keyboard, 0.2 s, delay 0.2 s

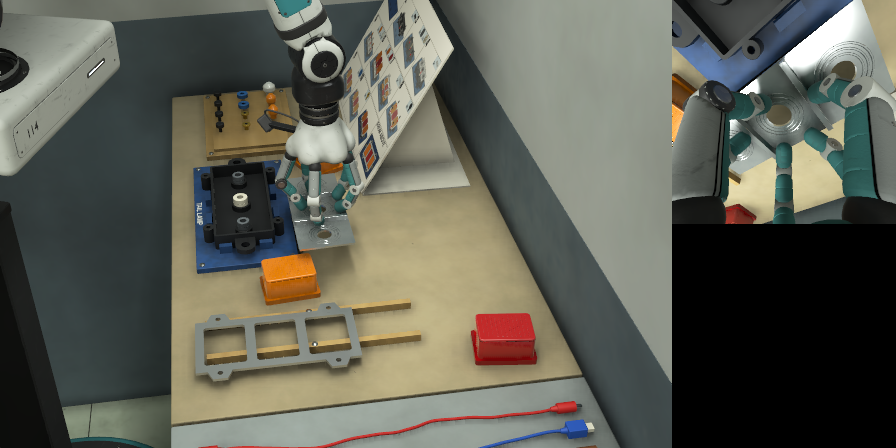R -44 827 1272, 0 100 0, 99 0 13, 45, tips 0 -33 145, 44 -12 146, 17 24 143, -17 23 143, -45 -12 146. Base. Camera 901, -2 57 82, 100 3 0

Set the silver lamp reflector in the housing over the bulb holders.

> a28 r2 w16 x1
